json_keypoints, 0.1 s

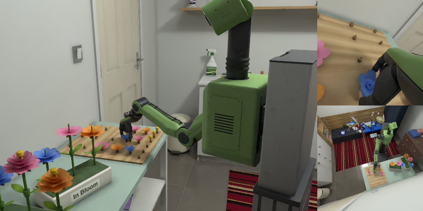R 711 -226 38, 2 7 -100, 96 -29 0, 35, tips 15 12 125, 15 82 125, 7 43 74, -10 41 66. Base. Camera -216 790 643, 55 -78 -30, -82 -57 -1
{"arm": {"points": [708.7, -234.0, 157.7, 684.3, -217.9, 38.1, 737.2, -233.6, 37.9], "thumb": [14.6, 12.4, 124.5], "index": [14.7, 81.8, 125.4], "middle": [6.6, 43.4, 74.3], "ring": [-10.0, 40.6, 65.7]}, "base": [0.0, 0.0, 0.000]}

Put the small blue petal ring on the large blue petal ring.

{"arm": {"points": [708.8, -234.3, 158.1, 684.3, -218.1, 38.5, 737.5, -234.0, 38.3], "thumb": [14.7, 10.9, 124.5], "index": [14.7, 79.5, 125.4], "middle": [6.6, 43.4, 72.8], "ring": [-10.0, 40.6, 64.1]}, "base": [0.3, 0.0, 0.001]}
